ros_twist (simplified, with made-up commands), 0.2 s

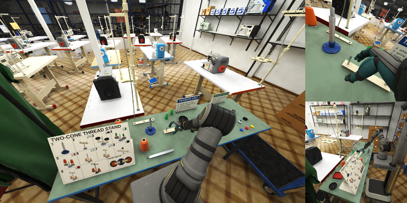R 402 -181 78, 3 42 -91, 100 -8 0, 56, tips 13 7 105, 18 74 106, 4 77 105. Base. Camera 18 128 763, 72 -27 -64, -36 -93 0

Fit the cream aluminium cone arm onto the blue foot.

twist: {linear: {x: 0.070, y: -0.147, z: -0.001}, angular: {x: 0.00, y: 0.00, z: 0.00}}
gripper: {position: 0.066}
thumb: {thumb_x: 0.000, thumb_y: -0.031, thumb_z: -0.003}
index: {index_x: 0.000, index_y: 0.022, index_z: 0.002}
middle: {middle_x: 0.000, middle_y: 0.008, middle_z: 0.000}
cmd_vel: {linear: {x: 0.000, y: 0.000}, angular: {z: 0.00}}
